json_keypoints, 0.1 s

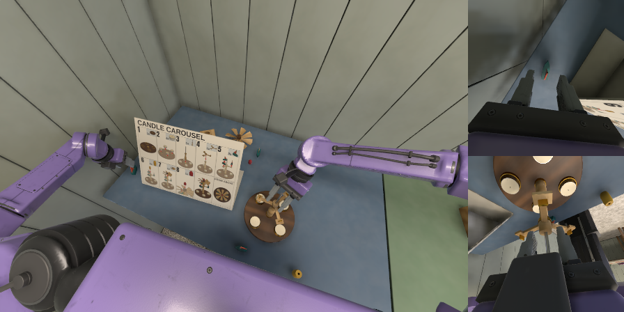R 337 -55 163, -43 24 -87, -49 -87 0, 38. L 350 579 78, 24 8 -97, 32 -95 0, 42. Base. Head 17 56. Camera 118 21 709, 53 16 -83, 29 -96 0
{"right": {"points": [389.6, -84.6, 267.2, 351.7, -30.1, 163.1, 323.2, -80.6, 163.2]}, "left": {"points": [321.2, 569.6, 194.5, 360.1, 550.1, 78.5, 340.3, 608.6, 78.4]}, "base": [0.0, 0.0, 0.000], "head": [0.296, 0.977]}

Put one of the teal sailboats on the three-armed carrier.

{"right": {"points": [376.6, -69.0, 291.8, 332.0, -22.6, 186.4, 312.8, -77.3, 186.4]}, "left": {"points": [321.0, 569.9, 194.4, 359.9, 550.3, 78.4, 340.1, 608.8, 78.3]}, "head": [0.297, 0.977]}
